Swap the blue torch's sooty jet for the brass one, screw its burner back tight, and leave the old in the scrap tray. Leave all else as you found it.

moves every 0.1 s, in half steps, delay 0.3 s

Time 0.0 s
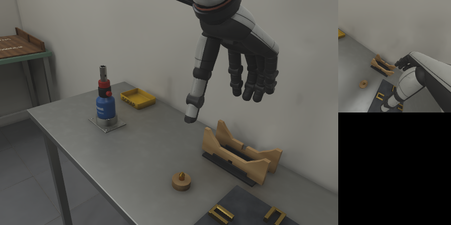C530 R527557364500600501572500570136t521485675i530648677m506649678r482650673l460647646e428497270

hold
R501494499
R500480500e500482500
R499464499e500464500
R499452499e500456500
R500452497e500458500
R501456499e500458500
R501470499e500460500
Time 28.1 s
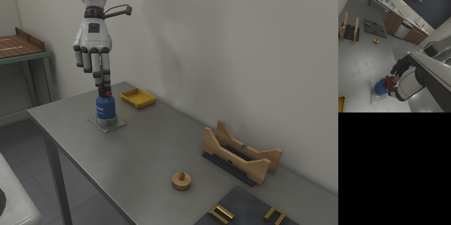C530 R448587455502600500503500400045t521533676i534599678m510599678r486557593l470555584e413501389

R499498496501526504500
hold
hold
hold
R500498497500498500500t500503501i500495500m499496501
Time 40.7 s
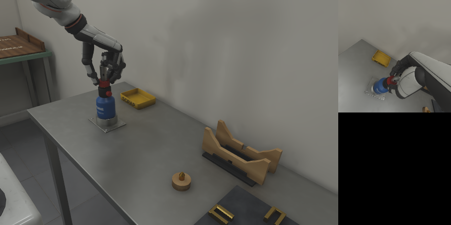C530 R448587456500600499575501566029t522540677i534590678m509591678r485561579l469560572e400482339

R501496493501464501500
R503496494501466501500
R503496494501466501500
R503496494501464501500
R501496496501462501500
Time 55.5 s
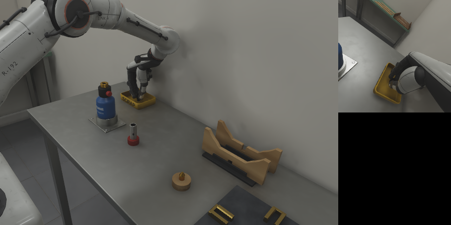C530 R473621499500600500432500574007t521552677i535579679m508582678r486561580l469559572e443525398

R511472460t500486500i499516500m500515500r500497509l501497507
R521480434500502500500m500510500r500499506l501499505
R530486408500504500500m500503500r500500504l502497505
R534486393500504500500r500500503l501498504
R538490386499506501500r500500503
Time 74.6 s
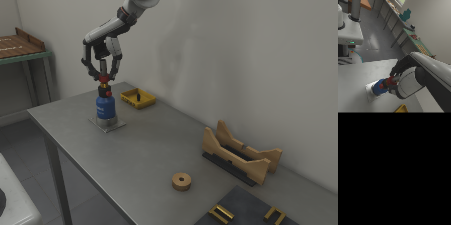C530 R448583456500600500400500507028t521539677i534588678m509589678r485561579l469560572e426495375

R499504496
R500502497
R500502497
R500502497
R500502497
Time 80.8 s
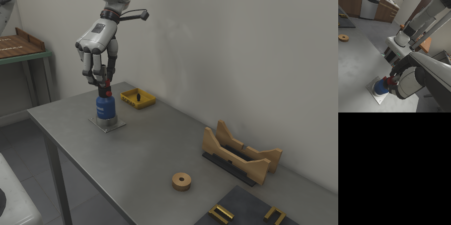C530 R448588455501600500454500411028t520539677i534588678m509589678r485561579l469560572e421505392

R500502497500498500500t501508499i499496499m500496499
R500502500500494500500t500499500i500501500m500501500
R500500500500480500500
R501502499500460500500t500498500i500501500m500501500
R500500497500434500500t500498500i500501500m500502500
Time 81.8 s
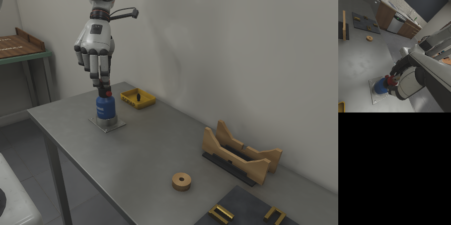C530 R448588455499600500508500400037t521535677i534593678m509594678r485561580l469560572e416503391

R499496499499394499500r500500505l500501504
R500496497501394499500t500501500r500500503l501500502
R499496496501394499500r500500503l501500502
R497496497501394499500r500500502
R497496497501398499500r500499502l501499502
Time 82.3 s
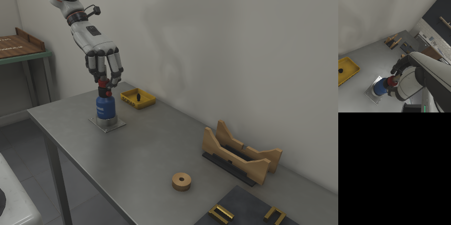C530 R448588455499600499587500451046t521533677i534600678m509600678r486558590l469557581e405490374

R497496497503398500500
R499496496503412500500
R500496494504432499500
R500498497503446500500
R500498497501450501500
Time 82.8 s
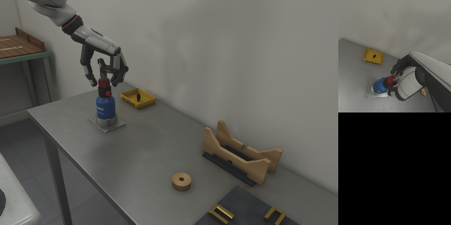C530 R448588455500600499591501542046t521533677i534600678m509600678r486557594l470556584e401483347

R501496499503454500500
R501496499503458500500
R501496499501464501500
R501496499501466501500
R501498499503466500500
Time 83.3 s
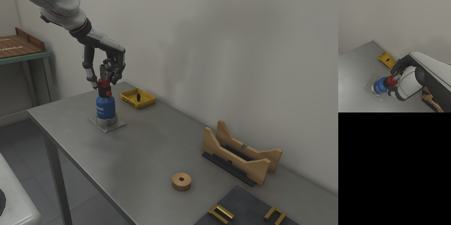C530 R448588455501600499560500580046t521533677i534600678m509600678r486557594l470556584e400482338

R503498497501466501500
R501498499501464501500
R501498499501464501500
R500498497501462501500
R501498499501462501500
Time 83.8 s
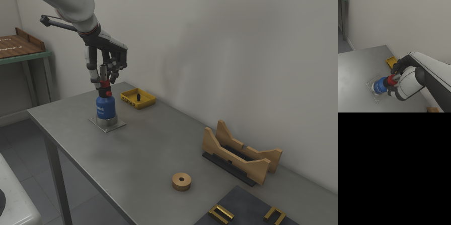C530 R448588455501600499531500595046t521533677i534600678m509600678r486557594l470556584e400482338

R500498500501462501500
R500500497500460503500
R501498499500450503500
R501498499500442503500
R501498499499438501500
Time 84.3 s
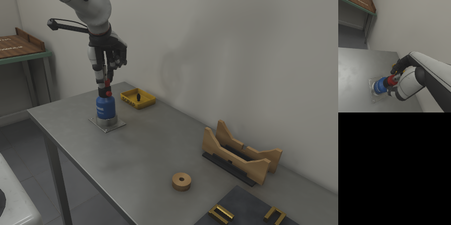C530 R448588455501600500496500600046t521533677i534600678m509600678r486557594l470556584e403482342

R500500497499424501500
R500500497499410501500
R501500499499400501500
R501500499497398503500
R501502499494410503500
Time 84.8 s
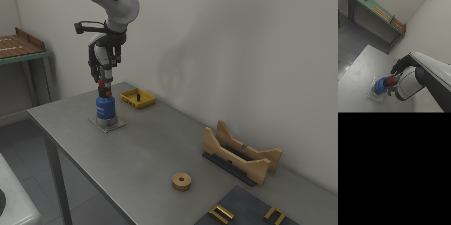C530 R448588455502600501438500579046t521533677i534600678m509600678r486557594l470556584e412484353

R501502499496430501500
R500500497496456501500
hold
hold
R500498497497500500500
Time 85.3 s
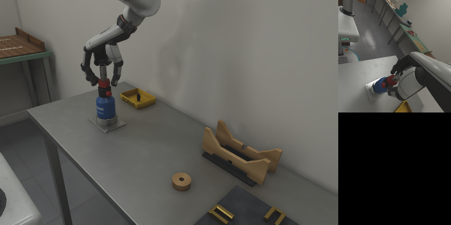C530 R448588456501600502401500511046t521533677i534600678m509600678r486557594l470556584e425494373

hold
R500500497500500500500m500499500
Rt500506500i499494500m500493500
R501498496500504500500t500511500i499488500m500488500
Rt500511500i500488500m500487500
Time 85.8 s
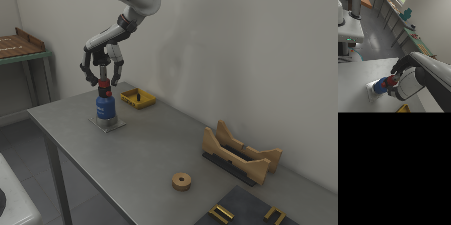C530 R448588456500600500400500507045t521533677i534600678m509600678r486557594l470556584e426496376

R500498497500504500500t500503500m500497500
R500498497501508499500t501506498i499498499m500498498r500500499l500500499
R501500496501514499500t502514496i498496498m500495496r500500496l501500496
R500498497500530500500t502519495i498493497m500492496
R499498496500548500500t502517495r500500496l501501496
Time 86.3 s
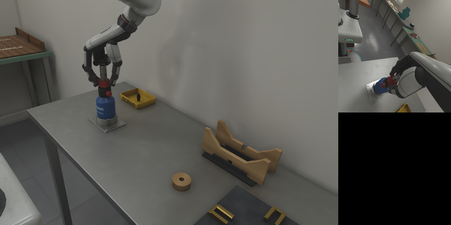C530 R448588456500600500401500510031t521539677i535591679m509591679r486557594l470556584e426496375

R499498496503566500500t502518495i499490497m500490497r500500496l501501496
R499496496503586500500r500500496
R499496496503598500500r500501496l500501497
R499498496503596497500r500501496l500501497
R499498496503588497500
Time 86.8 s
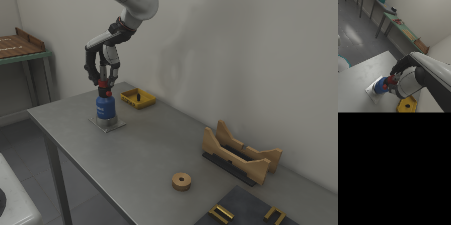C530 R448589455500600499414500551029t522541676i534591678m509591678r486557587l470557578e423491367

R499496496503576497500r499501496l500501497
R499496496503566497500
R497498497503558497500
R497498497503548497500r500502499l500501499
R500498497501540499500
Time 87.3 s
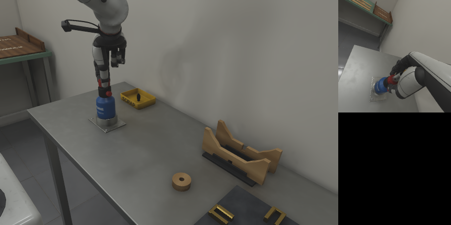C530 R448589455499600499478501598029t522541676i534591678m509591678r486558581l469558573e408483348

R500498497500536497500
R499498499500534497500r499502499
R499498499500534497500
R500498497501534499500
R500498497500534500500
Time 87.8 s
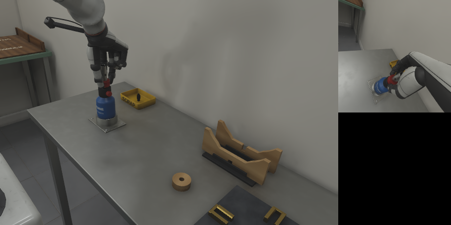C530 R448589455500600500519500598029t522541676i534591678m509591678r486560580l469560572e401482340

R500498497500534500500
R499498499499534499500
R499498499499534499500
R501498499500534500500
R501498499501538499500
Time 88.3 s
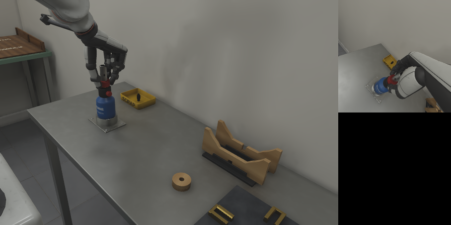C530 R448589455500600500549500587029t522541676i534591678m509591678r485561579l469560572e400482337

R499498499499548499500
R500496500499554499500
R501496499500560500500
R501496499500572500500
R501496499499586499500
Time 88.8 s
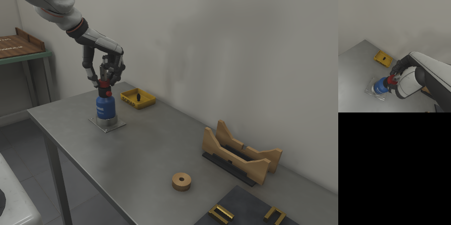C530 R448589455500600500578500562029t522541676i534591678m509591678r485561579l469560572e400482339

R503496500499598499500
R503496500499600499500
R501496499499604501500
R501496499499602501500
R501498499499602501500
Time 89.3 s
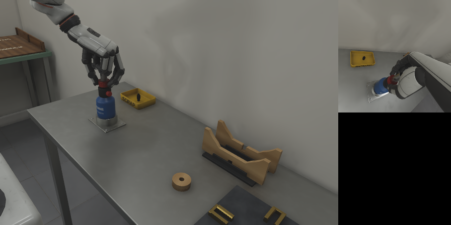C530 R448589455500600501600500490029t522540677i534590678m509590678r485561579l469560572e402484355

R501498499499602501500
R503498497500604503500
R503498497500604503500
R503498497500602503500
R503498497501600504500
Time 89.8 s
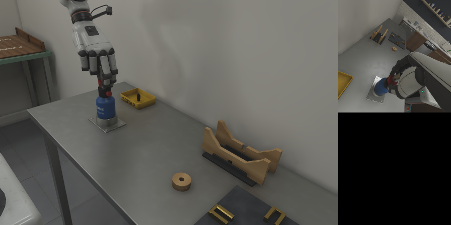C530 R448589455502600501550500413029t521540676i534590678m509590678r485561579l469560572e407494381

R503498497501588504500
R501498496501570504500
R500496497501542504500
hold
hold
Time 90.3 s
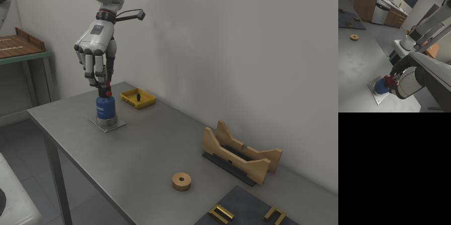C530 R448589455502600499465500406029t521540676i534590678m509590678r485561579l469560572e419505393

R500498497501498501500t503518496i498493499m499492497
R501498496501492501500t501508498i499497499m500496498
R501498496501474501500t500499500i500500499m501500500
R500498497500454500500i501501500m501501500
R500498497500428500500t500499500i500502500m500502500
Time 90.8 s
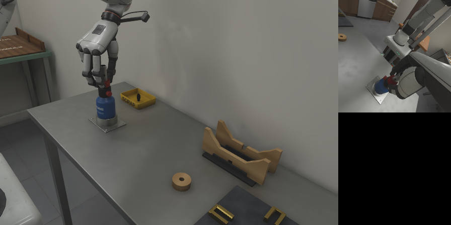C530 R448589455500600500454500411029t521540676i534591678m508590678r485561579l469560572e422506393

R499498499500408500500t500498500i500503500m500502500
R500496497500396500500t500496500i500504500m500504500
R497496497499396499500t500493500i500506501m500508500r500498506l501498505
R497496497500394497500t500496500m500506500r500498505l500498504
R497496497501394499500t500499500i500503500r500497509l501497508
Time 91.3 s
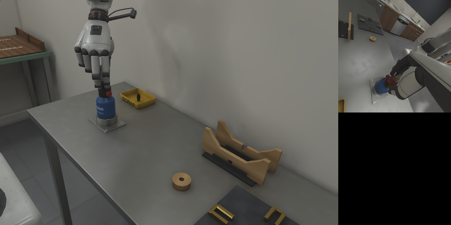C530 R448589455500600500513501401035t521537677i534593678m509594678r485561579l469560572e415502391

R499496496500394500500r500500505l500499505
R499498496500396500500r500500505l500501504
R497498497501396499500i500501500m500500499r500500503l501500502
R497498497501398499500r500500503l501500502
R499498496503400500500r500500502
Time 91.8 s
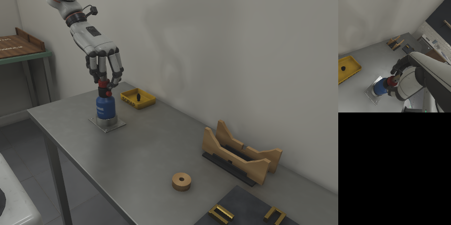C530 R448589455499600499590500457046t521533677i534599678m509600679r486558589l469556580e404489372

R499498496503402500500r500499502l500499502
R499496496503420500500
R499498496503438500500r500499501l501499501
R500498497503450503500l501500501
R500498497503452503500
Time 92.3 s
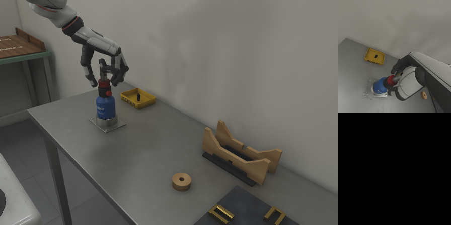C530 R448589455501600499588500547046t521533677i534600678m509600678r486558593l469556584e401482346

R503496497504458501500
R503498497501464501500
R501498499501466501500
R501498499501468501500
R501498499501468501500
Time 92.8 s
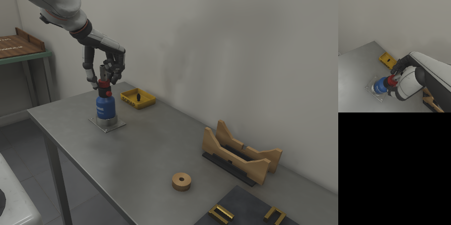C530 R448589455501600499558500582046t521533677i534600678m509600678r486557594l470556585e400482337

R501498499503468503500
R501498499501466501500
R501498499501464501500
R501500499500464503500
R501500499500464503500
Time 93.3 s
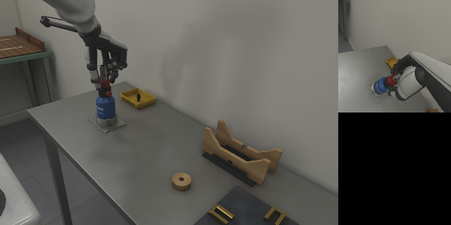C530 R448589455501600500529500596046t521533677i534600678m509600678r486557594l470556585e400482338

R500498497500462503500
R500498497500460503500
R501498499501452501500
R500500500501442501500
R501500499500434503500
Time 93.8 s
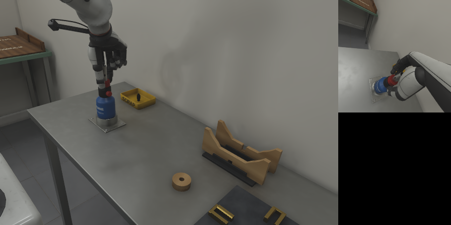C530 R448589455501600500495500600046t521533677i534600678m509600678r486557594l470556585e403482342

R501500499497422503500
R503500497499410501500
R501500499499402501500
R500500497496400501500
R500502497494410503500
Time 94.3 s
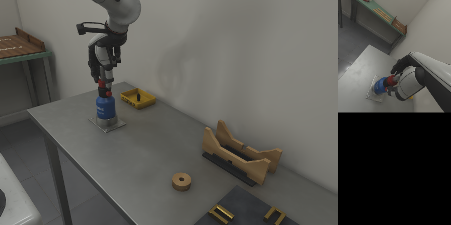C530 R448588455501600501437500577046t521533677i534600678m509600678r486557594l470556585e413485354

R501502499494432503500
R500500497496458501500
hold
R500498494497498500500
hold
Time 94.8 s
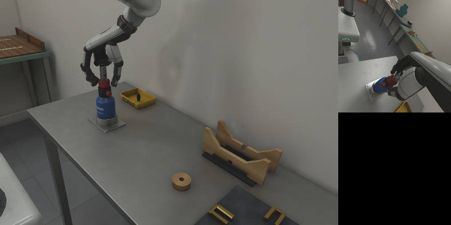C530 R448589456500600502401500510046t521533677i534600678m509600678r486557594l470556585e425494373

Rt500501500i500499500
Rt500507500i500493500m500494500
R500498497500504500500t500512500i500488500m500489500
Rt500512500i500488500m500489500
R500498497500504500500t500503500i500494500m500489500
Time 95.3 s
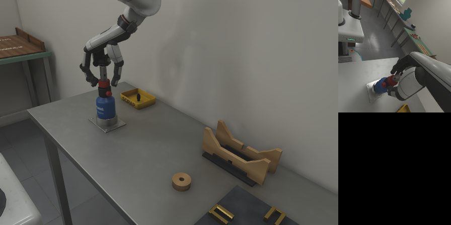C530 R448589455500600500400500507045t521534677i534599678m509600678r486557594l470556585e426496375

R500500497500508500500t501505498i499498499m499499499l500500499
R500500497500516500500t501513496i498495498m499497497r500500496l501500496
R501500496501532499500t502521494i498492497m499494496
R500498497501548499500t502519495r500500496l501501496
R499498496501568499500t502519495i498489497m500491497r500500496l501501496
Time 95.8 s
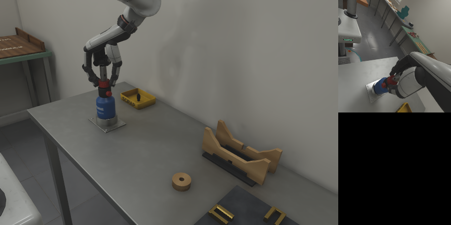C530 R448589455500600500401500513030t521540677i534591679m509592679r486557593l470556584e426495375

R500498497503588500500t503519495i498490497r500501496
R499498496504598499500m500492497r500501496l500501497
R500498497503596497500r500501496l500501497
R500498497503586497500
R500498497503572497500r500501496l500501497
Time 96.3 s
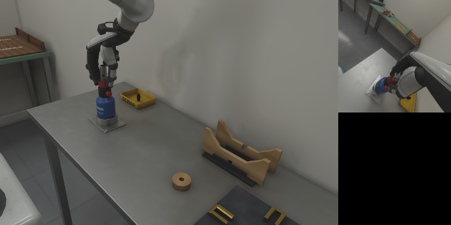C530 R448589455500600499427501568028t521541676i534591678m509591677r486557586l470557578e420488363

R500498497503564497500
R500498497503558497500
R500498497501548496500r499502498l500501499
R500498497501538496500
R500498497501534499500
